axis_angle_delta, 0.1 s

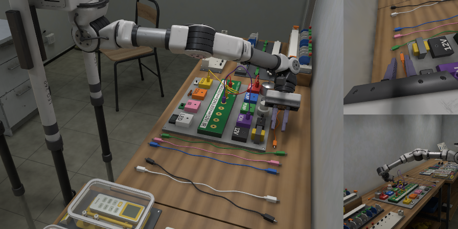R 878 27 51, -1 -77 -64, -100 1 0, 22. Base. Camera 799 -908 677, -25 80 -55, 95 30 0

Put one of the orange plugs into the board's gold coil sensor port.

position: -0.1 -1.8 -1.9; rotation: 0.89 -0.46 0.00 0.7
